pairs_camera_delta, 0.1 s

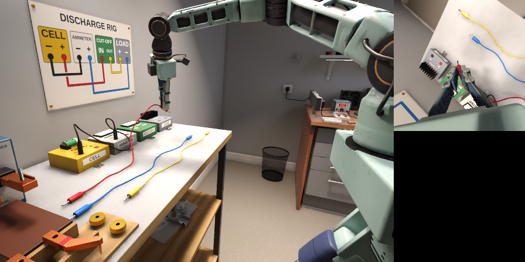R -124 -106 846, -5 79 61, 49 55 -67, 11. Base. Camera 298, 2 -96 -30

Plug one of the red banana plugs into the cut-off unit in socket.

position x=-17 y=-4 z=-9 rotation rx=-4.8 ry=+4.7 rz=+13.1 grip=-11 | base forward=+0 left=+0 turn_left=+0.0
